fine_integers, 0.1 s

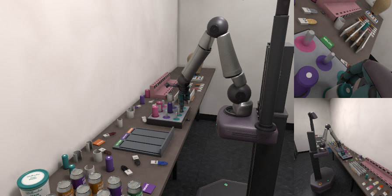R 393 -180 81, -1 -2 -100, 19 -98 2, 27, tips 15 26 124, 24 69 125, 6 66 124, -10 43 56, -22 41 51. Base. Camera 104 1250 642, 33 -89 -33, -94 -34 -3
39337,-17987,8073,31060,2918,-210,2655,1476,2567,12415,2370,6886,12530,568,6558,12431,-1049,4282,5562,-2217,4144,5058,0,0,0

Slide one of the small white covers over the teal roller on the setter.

39316,-17963,8831,31066,2947,-223,3644,1476,1970,12413,2320,7491,12529,568,7265,12479,-1059,4193,5751,-2148,4093,5254,3,2,0
